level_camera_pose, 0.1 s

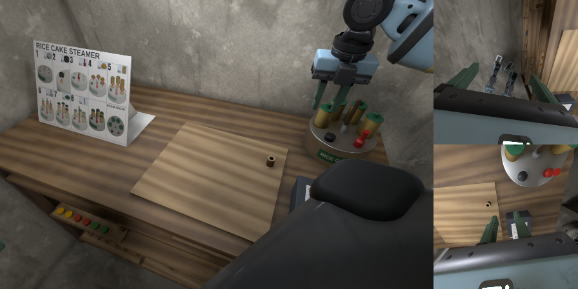R 265 294 430, 0 100 1, 97 0 -25, 34. L -292 245 43, 0 100 0, 61 0 79, 110. Base. Head -36 45. Camera 536, 0 71 71, 100 0 0
R566574358500600501597500475034 L427561261500600500561500579110 B500500500 E500500

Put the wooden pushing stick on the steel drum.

R565574357500600500597500475034
